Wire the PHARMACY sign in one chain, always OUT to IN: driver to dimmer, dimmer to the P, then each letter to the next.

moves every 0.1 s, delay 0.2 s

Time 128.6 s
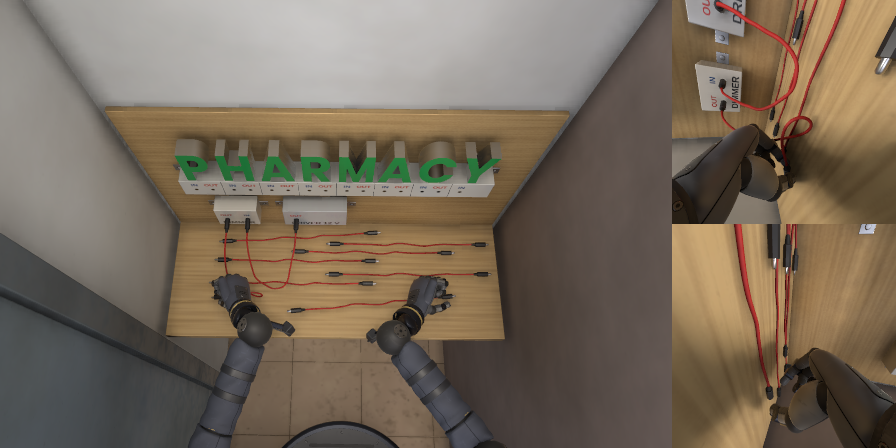C567 R565815334581557511491494599017t515524625i516569625m506544574r490540566l479539559e576785240 L430818334437578505495503400001t515465624i516442625m506456573r490459564l479461558e431787232

L500498500t501485495i502515495m500500497r500500497
L500490499t502482494i503518494m500500497r500500497l500500498
L501481499500501501500t502482493i503518493m500500497r500500497l500500498
L503472498498506503500t502481493i503519492m500500497l500500498
L506466497496510506500m500500497r500499497l500499498e486496506
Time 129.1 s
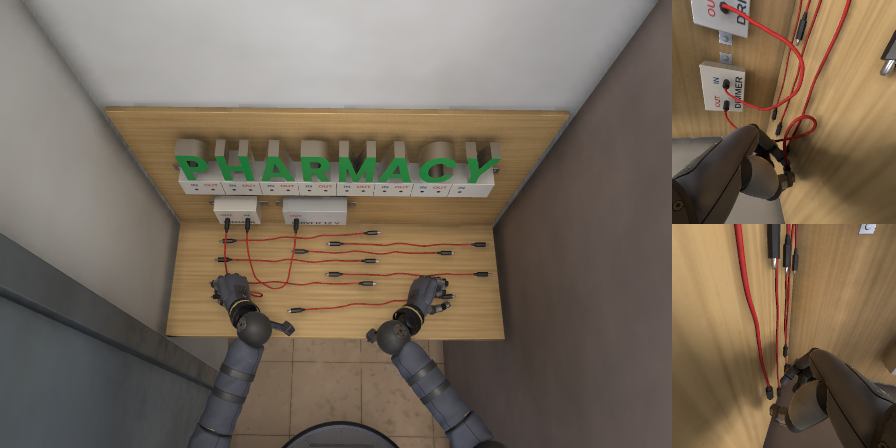C567 R565815334581557511491494599017t515524625i516569625m506544574r490540566l479539559e576785240 L431814333437577506495503400000t515464624i516443626m507456569r490460560l479460555e431786233

L508465496496513508500m500500497l500499498
L508468497496514509500
L506474498496514508500m500500497r500499498l500499498
L504480499496512507500
L503486500497508505500
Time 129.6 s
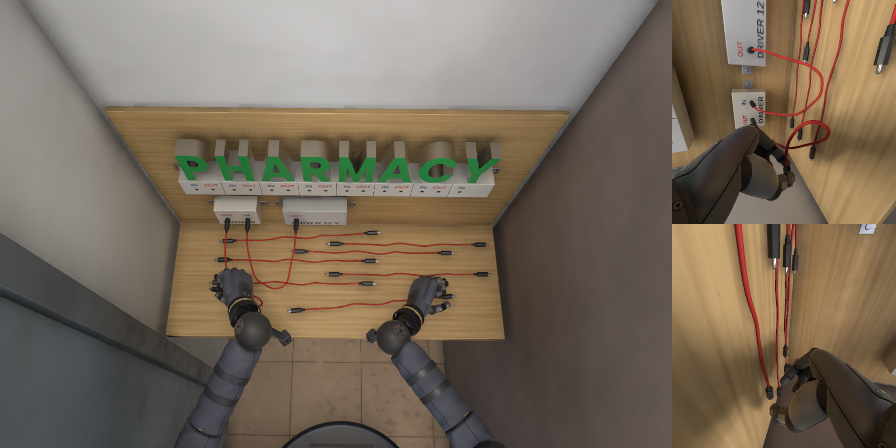C567 R565815334581557511491494599017t515524625i516569625m506544574r490540566l479539559e576785240 L434796332429568517472494404000t514464624i516443625m507456565r490459557l478459552e424784236

L501490500498505503500m500499499r499498499
L501495500
hold
L500500500500500500500
hold
